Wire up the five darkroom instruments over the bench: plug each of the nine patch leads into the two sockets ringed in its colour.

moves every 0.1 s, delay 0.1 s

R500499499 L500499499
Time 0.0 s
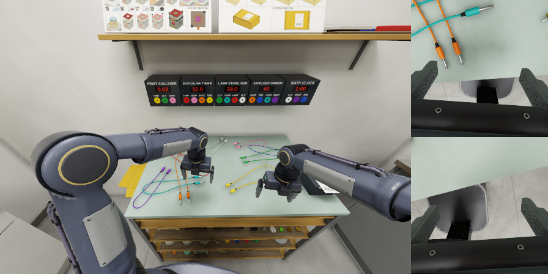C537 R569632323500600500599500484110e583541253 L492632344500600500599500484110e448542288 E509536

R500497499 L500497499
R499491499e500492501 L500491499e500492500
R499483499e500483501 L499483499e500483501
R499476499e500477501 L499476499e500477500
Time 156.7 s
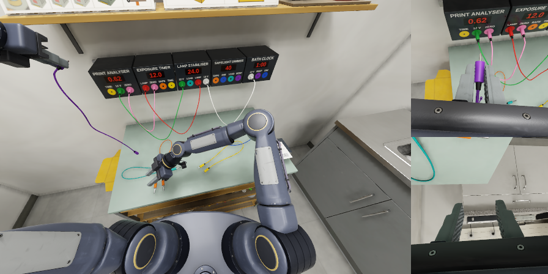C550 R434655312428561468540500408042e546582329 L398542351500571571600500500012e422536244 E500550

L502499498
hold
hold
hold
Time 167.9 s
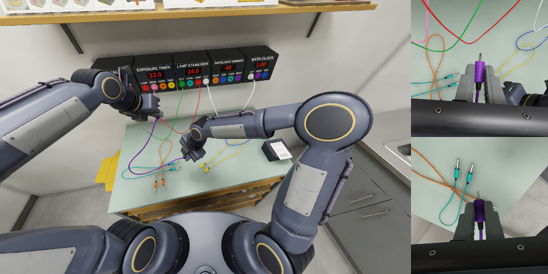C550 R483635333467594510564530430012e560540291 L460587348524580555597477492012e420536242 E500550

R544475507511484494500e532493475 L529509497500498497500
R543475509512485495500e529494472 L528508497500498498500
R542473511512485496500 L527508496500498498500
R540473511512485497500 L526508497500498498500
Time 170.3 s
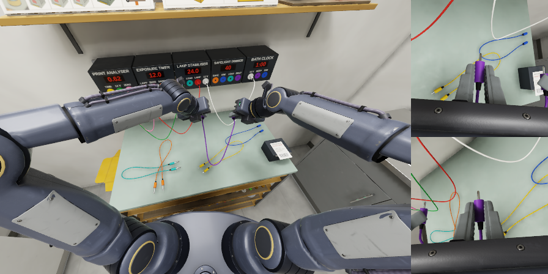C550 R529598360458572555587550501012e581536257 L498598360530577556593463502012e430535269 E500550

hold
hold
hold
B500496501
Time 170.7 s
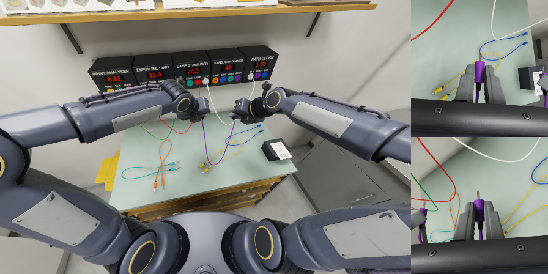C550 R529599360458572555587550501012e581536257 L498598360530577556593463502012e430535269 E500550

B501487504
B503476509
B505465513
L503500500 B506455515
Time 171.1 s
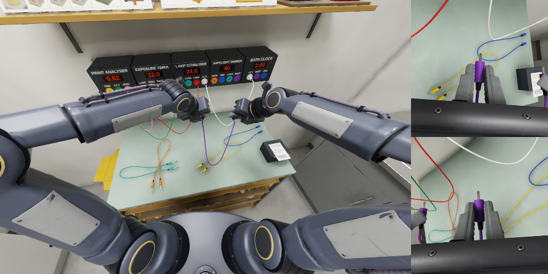C550 R529598360458572555587550501012e582536257 L498598360530577556593463501012e431535270 E500550

B506447518
B507441520
B508436522
B509431524
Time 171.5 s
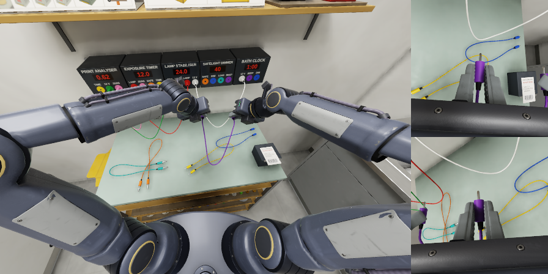C550 R529598360458572555587550501012e582536258 L498598360530577556593463501012e431535270 E500550

B509431524
B509430525
B509433523
B508439521
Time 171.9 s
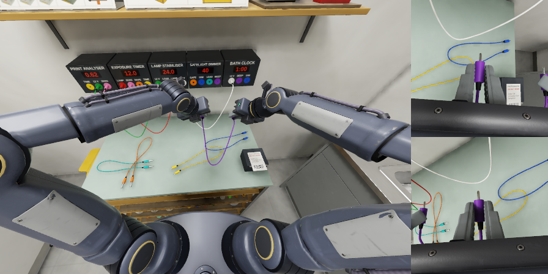C550 R529599360457572555586550501012e581536257 L498598360530577556593463502012e429535270 E500550

B507444519
B506451517
B505461514
B504471511
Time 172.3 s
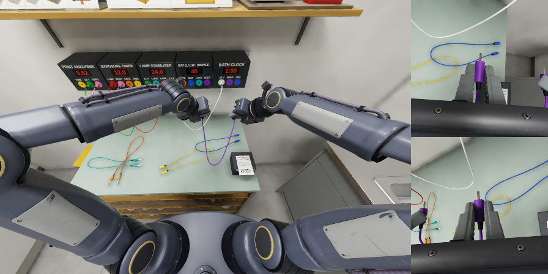C550 R529599360457572555586550501012e580536257 L498598360530577556593463502012e429535269 E500550

B502482506
hold
hold
hold
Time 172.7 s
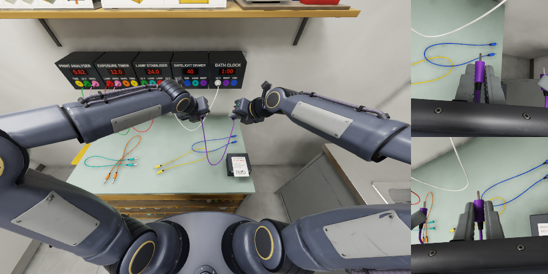C550 R529598360457572555587550502012e581536257 L498598360530577556593463502012e430535269 E500550

hold
hold
hold
hold
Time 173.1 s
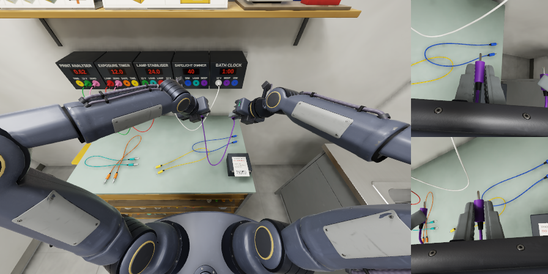C550 R529599360458572555586550501012e581536257 L498598360530577556593463502012e430535269 E500550

hold
R500499501 L500499501
R500496509 L500496509
R500493520 L500494520
R500491530 L501491530
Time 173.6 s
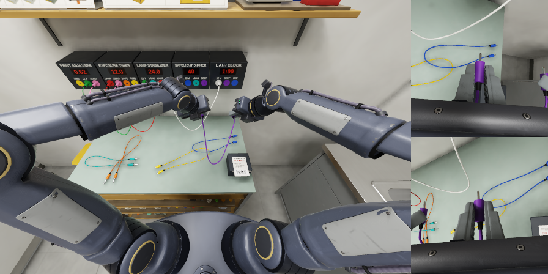C550 R529597365458572555587550502012e582536261 L498596364530577556593463501012e431535273 E500550

R501489537 L501490536
R502487539 L501488539
R501487538 L501488538
R500488533 L501489533
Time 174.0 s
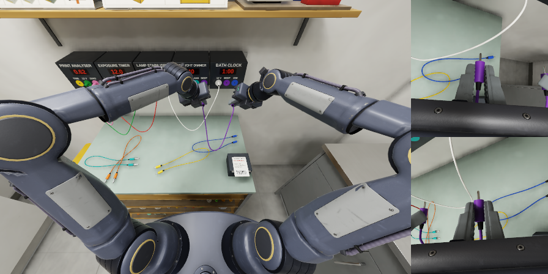C550 R530593380457572555587550501012e581539275 L498592380530577556593463502012e435538284 E500550

R500491526 L501491525
R501494514 L501494514
hold
hold
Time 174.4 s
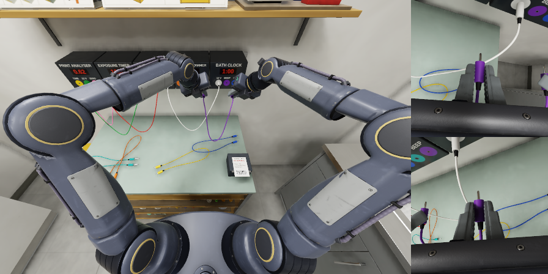C550 R530590387458572555587550501012e580541281 L499590387530577556593463502012e438541289 E500550

L499499498
hold
hold
R499499499
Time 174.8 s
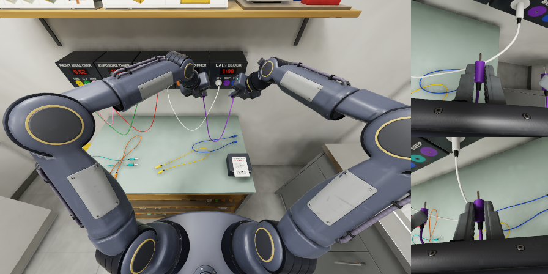C550 R530590387458572555587550501012e580541281 L499590387530577556593463502012e438541289 E500550

hold
hold
R499502510501501500500 L500501509503499500500
R497504522502502500500 L500503521506498500500
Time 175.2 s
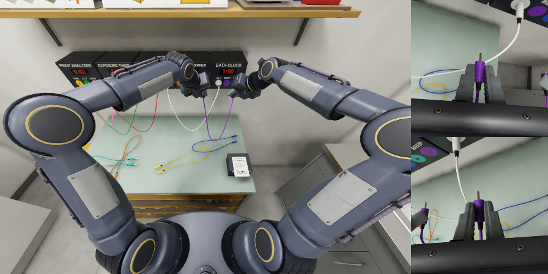C550 R530591389458571556587550501012e580541283 L499590389530576557593463501012e438541290 E500550

R496507534503502500500 L500506533508498500500
R496507538504503500500 L499506537508497500500
R497506534504502500500 L499505533507497500500
R498503524503502500500 L500502524506498500500
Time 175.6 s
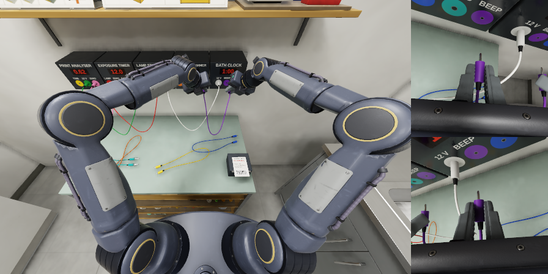C550 R528594403460569560587550501012e577546294 L499593403527570566593463501012e442545296 E500550

R499500516 L500500516
R499499511 L499499511
R499499509 L499500509
R499500507 L500499507
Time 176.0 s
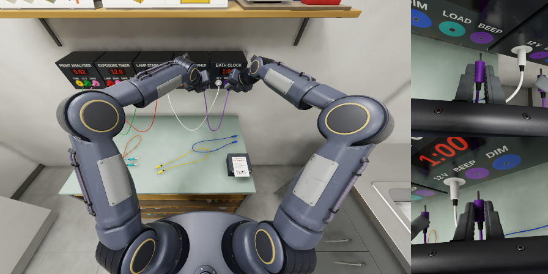C550 R528594410460568561587550500012e575549299 L499593409527568568593463501012e444547301 E500550

R500499507 L499499508
R500499509 L499499509
R499499511 L499499510
R499499511 L500499511
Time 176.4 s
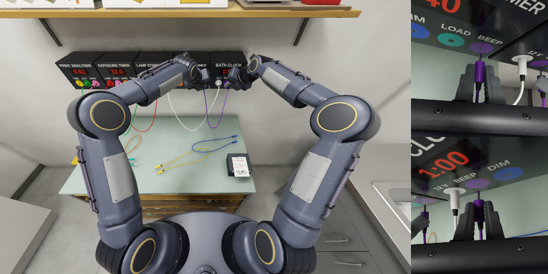C550 R528594414460568561587550500012e574551302 L499593413527568568593463501012e445549304 E500550

R500499510 L500499511
R500499510 L500500510
R499499513 L499499513
R499499513 L499500514
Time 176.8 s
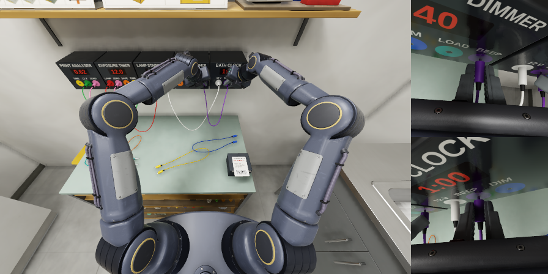C550 R528594419460569561587550500012e572555308 L499593417527569567593463501012e447553309 E500550

L499500514
R499499507
hold
hold
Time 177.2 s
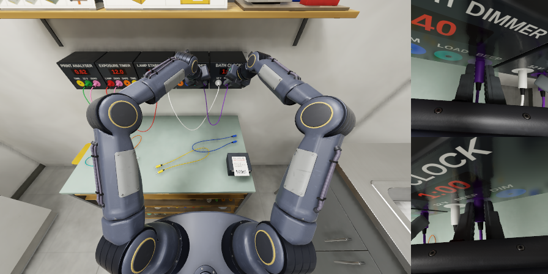C550 R528594420460569560587550500012e571556310 L499593419527570567593463501012e448554311 E500550

R499499502 L500499503
R500499498 L500499498
R500499497 L500499497
R500499497
hold
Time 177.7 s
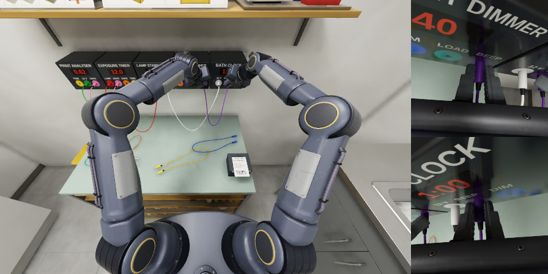C550 R528594418460568561587550500012e572554306 L499593417527568568593463501012e447552307 E500550

hold
hold
hold
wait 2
R499499497500500500518 L499499497500500500518
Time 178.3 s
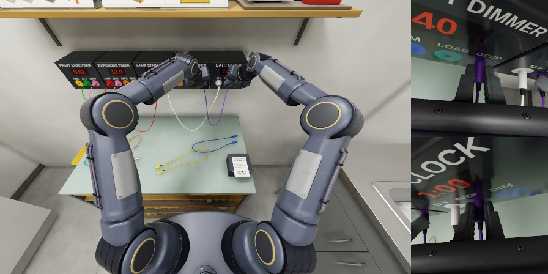C550 R528594418460568562587550500012e572554305 L499593417527568568593463501012e447552306 E500550

hold
hold
hold
L500499499
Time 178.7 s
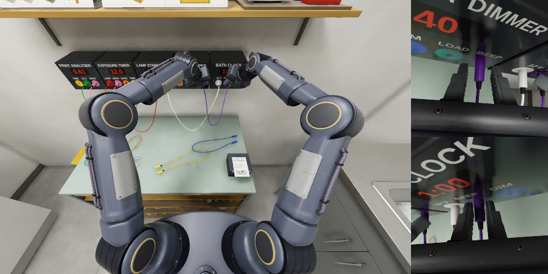C550 R528594418460568562587550500030e572554306 L498593416527568568593463501030e447552306 E500550

R500499499
R500499497 L500499497
R500496484 L499495484
R500491469 L500491469
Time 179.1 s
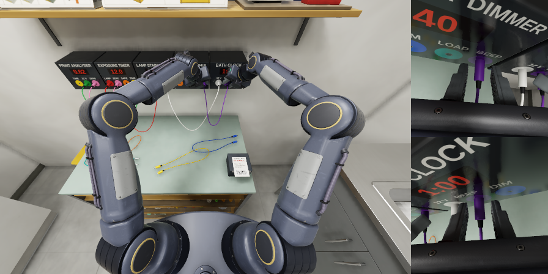C550 R528594415460568561587550500030e573552303 L498593414527569568593463501030e446550304 E500550

R501488455 L501489454
R504490448500501499500 L502492447500502500500
R511499447499504497500 L506502445500505501500e482482466
R517509450499507495500 L510513447500509502503
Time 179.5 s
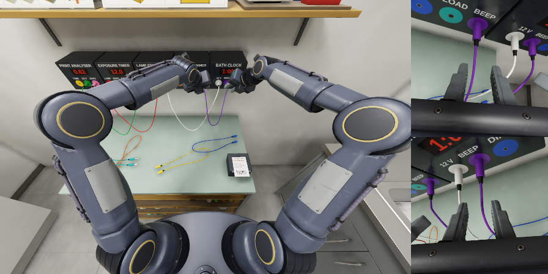C550 R530591397463569563587549498030e577542286 L500590395529568568593463498030e440541290 E500550

R522518455499509494500 L514525451500511502500
R526523460498510493503 L516530455500513503505
R530527465498511493500 L519535459500514503500
R531528470498512493500 L521537462500514503503
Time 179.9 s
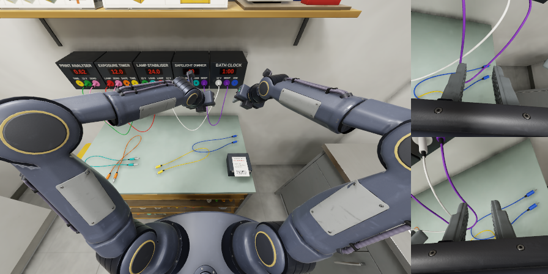C550 R541600380479572566590540485034e578536270 L507603376538569562592467481035e436538283 E500550

R534529476497513493500 L523540465501515504500
R536529482496513493500 L525541469501515504500
R539530490496514493500 L527543474501514504500
R541530496496514493500 L530543477502514505500
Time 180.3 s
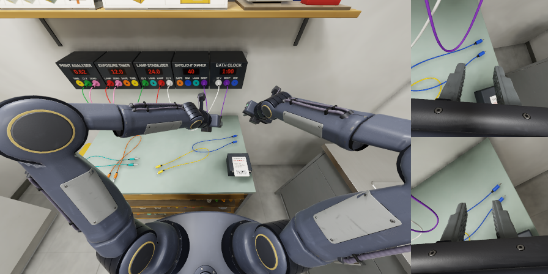C550 R556613372499576565589530466033e578536266 L517620364546570554588472461037e441539286 E500550

R542529502496514493500 L532544481503514505500
R544528507496514493500 L533544485503513505500
R543527511496514494500e496507531 L533543492503512505500
R543528513495515494500e496510535 L534544498504512505500
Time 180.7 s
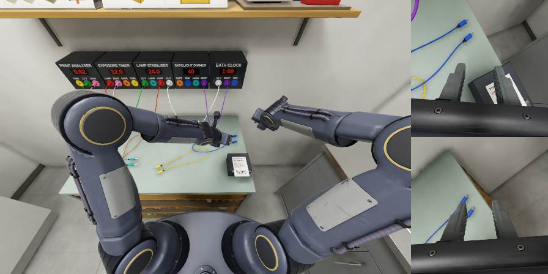C550 R574625375518579558583520447033e575537275 L531639358550572548581481444037e460541292 E500550

R537527512495514495500 L531543508504512505500
R530526509495512495500 L528542518505511505500
R521522504496510495500 L520537531504509504500
R514519501496508495500 L516534538504508504500
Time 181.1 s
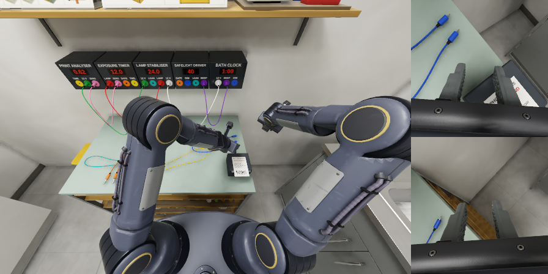C550 R587636379534581548573510432033e572542288 L543657365552573544572490431037e475554304 E500550

R506515499497506496500 L509527545504505503500
R500513497497504497500 L507523549504504502500
R498511495497503498500 L505519552503503501500
R496511495497503498500 L502518554503502502500
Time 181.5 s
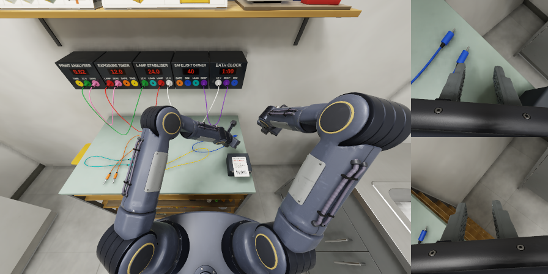C550 R589643379540582541568503427033e569544294 L547668384552573543567496426037e465576324 E500550

R497510495498503498500 L501515547503502502500
R498508495498502499500 L501512537502502501500
R499504497 L499506521
hold
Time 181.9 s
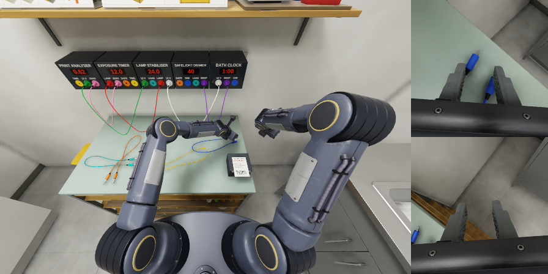C550 R589646377543582538566500425033e568545296 L548674399552574543565499424037e461596332 E500550

hold
L499498499
L500500500
L502506503501500500500
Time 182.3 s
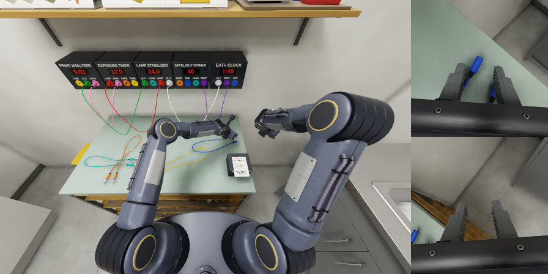C550 R589646377543582538566500425033e567545297 L548674400552573544565499424037e461596332 E500550

L504513507
L505516508
L505516506
L503512504e505519502
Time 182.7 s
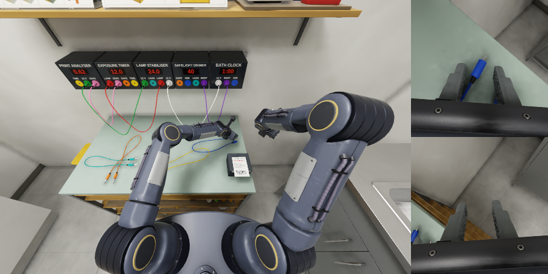C550 R589646377543582538566500425033e567545296 L550680403552573544565500424037e464603333 E500550

R499498498500501499500 L502509502501500500500e503514501
L500504500e501508501
R499499499500500500500
L499499499
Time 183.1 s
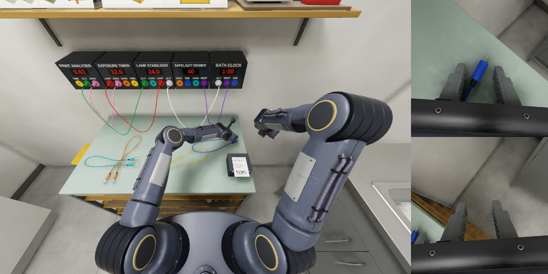C550 R589646377543582537566500425033e567545297 L551683404552573545565500424037e465607333 E500550

L499499499500500500463
L499499499
hold
hold
hold
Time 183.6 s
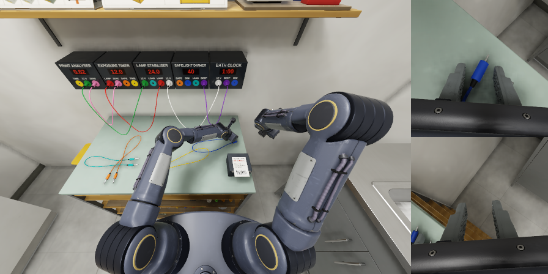C550 R589646377543582537566500425033e567545297 L551683404552573545565500424030e465607333 E500550

hold
hold
hold
L498497498
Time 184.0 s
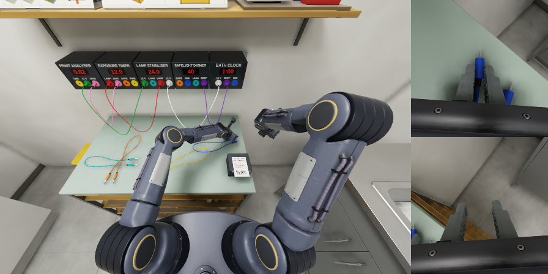C550 R589646377543582537566500425033e567545297 L551683404552573545565500424012e465607333 E500550

R498500499500498500500 L495488493500501500500
R498500498500496500500 L489478487500502500500
R497501497500492500500 L479477474500505500500
R496502496500489500500 L469482462500507500500
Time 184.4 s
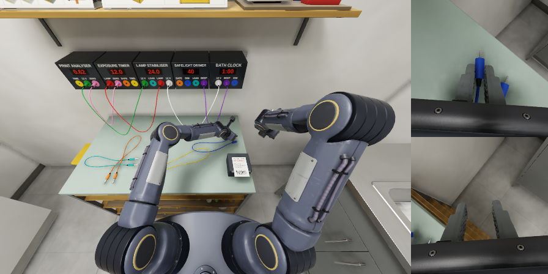C550 R588647377541582540570500429033e568545296 L547676399553573543562501422012e458597332 E500550

R493504496500490500500 L463487456500507500500
R491505496500493500500 L462487456500506500500
R487508497 L460485459
R484510498501500500500 L460483462
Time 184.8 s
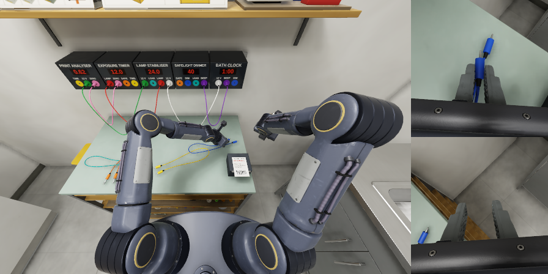C550 R585650376536582544577500437033e568545295 L531671382557573539556501417012e447578326 E500550

R480512499501503500500 L459481463
R478514498500506499500 L458479464499499500500
R476515498500509499500 L458478467500497500500
R474516499500510500500 L457477468500495500500
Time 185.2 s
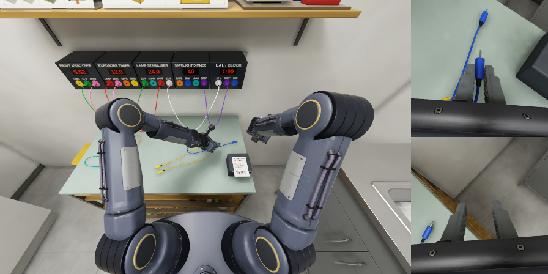C550 R576655376540582541572499431033e560547301 L514662368556573540558500418012e443558313 E500550

R473516500500512500500 L458474469500494500500
R472517503500513500500 L458472472500494500500
R468519506500514500500 L458468476500492500500
R467520510500514500500 L462464482500490500500
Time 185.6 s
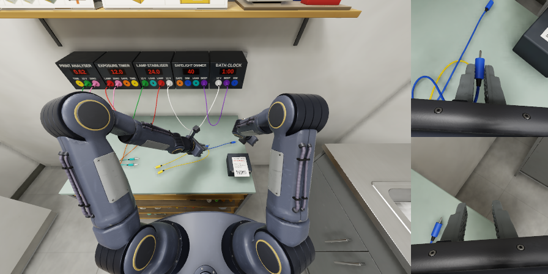C550 R565663377547582533558499419033e549554310 L496651356552572545566500425012e434545295 E500550

R464521518501516500500e474533528 L471456493500486501500
R463520524501516500500 L480453505500484501500e469494463
R468518524500514500500 L489456513500484500500e481497475
R475514520500511500500 L494464514500487500500
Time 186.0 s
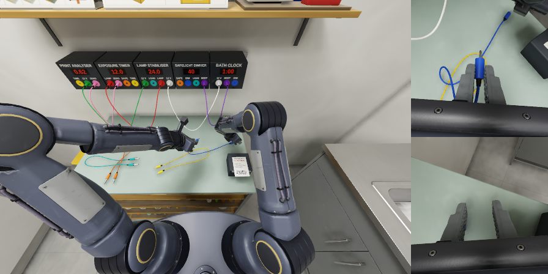C550 R550671386553582522539499408033e539569321 L487632357541573555580501440012e422541279 E500550

R487507512500506500500 L499478508500492500500
hold
R500499500
hold
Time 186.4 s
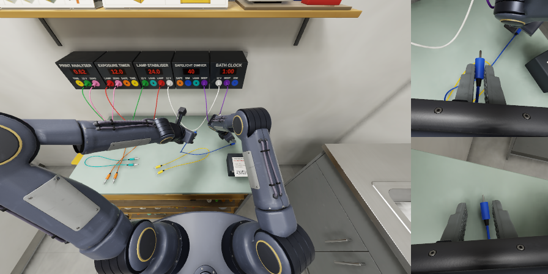C550 R546674389555582519534499406033e536574323 L486627359537573558584501446012e422540277 E500550

hold
L501499499
R502499500
R502498500
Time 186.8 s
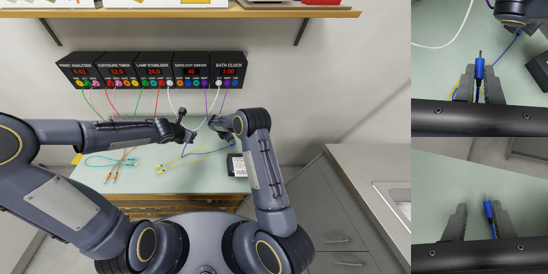C550 R546674389555582519534499406033e536574323 L486627359537573558584501446012e422540277 E500550

hold
hold
hold
R500507495501504500503
R500514490501507501500
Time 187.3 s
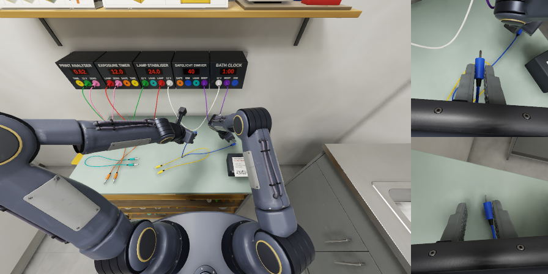C550 R546674389555582519534499406033e536574323 L486627359537573558584501446012e422540277 E500550

R501518489501507501500
R503518492501505500500
R503515496
R503510499500501500500
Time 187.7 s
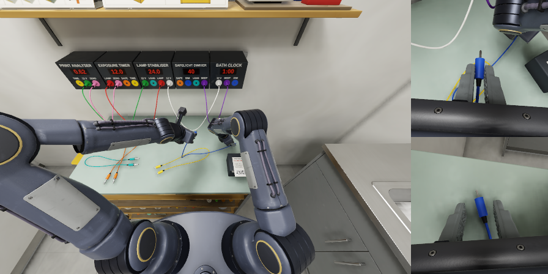C550 R547681386556582515525501403036e534578325 L486627359537573558584501446012e422540277 E500550

R502504499
hold
R500500499
R500499499500500500464
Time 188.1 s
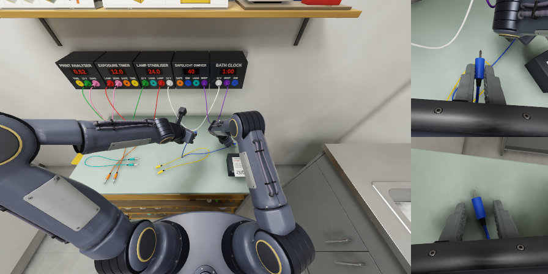C550 R547683386556582515525501403036e534579326 L486627359537573558584501446012e422540277 E500550

hold
hold
hold
hold
hold
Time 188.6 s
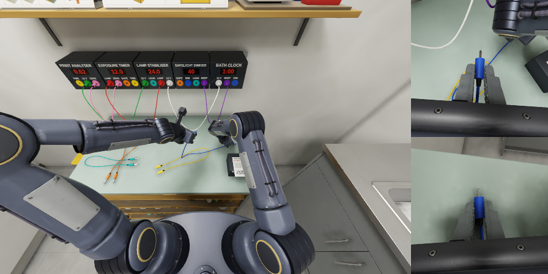C550 R547683386556582514525500403012e534579326 L486627359537573558584501446012e422540277 E500550

R501498499
R505488496500498500500 L499499500500502500500
R510477490500496500500 L497498502500504500500
R519473481500492501500 L492495505499507501500
